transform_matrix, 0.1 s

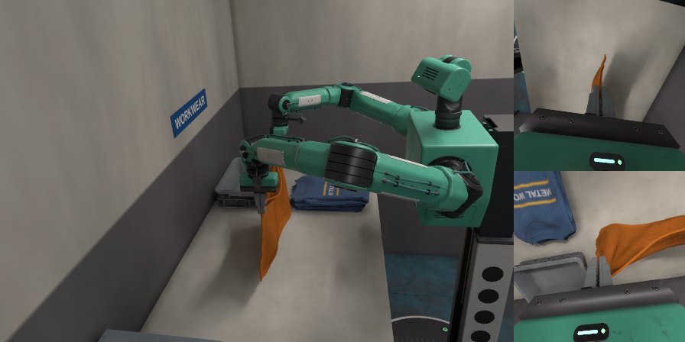R 620 -233 351, -1 1 -100, 0 100 1, 3. L 618 226 354, 0 0 -100, 100 1 0, 3. Base. Camera 350 1309 1016, 22 -88 -43, -98 -20 -9
right matrix: -1.000 0.000 -0.006 0.620 0.000 1.000 0.005 -0.233 0.006 0.005 -1.000 0.351; gripper: 0.003
left matrix: -0.011 1.000 0.000 0.618 1.000 0.011 -0.001 0.226 -0.001 0.000 -1.000 0.354; gripper: 0.003
base: 0.000 0.000 0.000

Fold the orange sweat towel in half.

right matrix: -0.999 -0.035 -0.002 0.623 -0.035 0.999 0.005 -0.235 0.002 0.005 -1.000 0.341; gripper: 0.000
left matrix: -0.008 1.000 -0.001 0.626 1.000 0.008 -0.001 0.229 -0.001 -0.001 -1.000 0.346; gripper: 0.000
